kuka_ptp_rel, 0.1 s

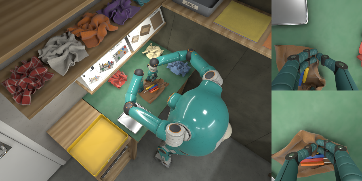R joints 64 52 -57 101 -108 90 -12, 457 -189 44, 1 0 -100, -34 -94 -1, 0, tips 0 -8 143, 12 7 145, -12 7 145. L joints 83 20 -69 73 -105 88 63, 481 -32 53, 0 0 -100, 100 -9 0, 0, tips 0 7 143, 12 -6 145, -12 -6 145. Torso joints 478. Base. Camera 11 637 1422, 30 -41 -86, -79 -61 1

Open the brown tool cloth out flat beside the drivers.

R: PTP_REL {A1 0.13, A2 0.11, A3 -0.08, A4 -0.15, A5 0.16, A6 -0.09, A7 -1.42}
R: GRIP(0.4)
L: GRIP(0.1)
